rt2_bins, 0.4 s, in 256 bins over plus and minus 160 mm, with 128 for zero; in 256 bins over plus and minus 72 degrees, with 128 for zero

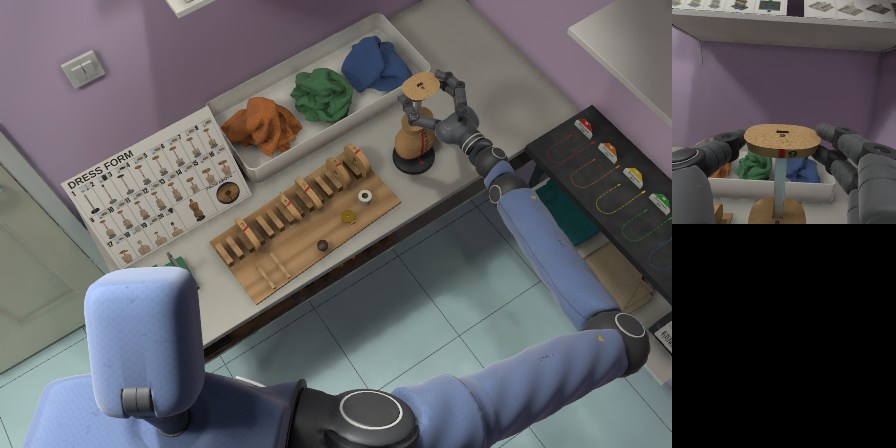R 1005 -250 324, 74 67 0, 67 -74 0, 84, tips 0 -58 177, 15 51 178, -15 46 178. Base. Camera -58 -271 1668, 44 12 -89, 16 -99 -5

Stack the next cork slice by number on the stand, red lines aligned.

0 128 128 121 128 128 128 138 128 128 128 128 128 128 128 128 128 128 128 128
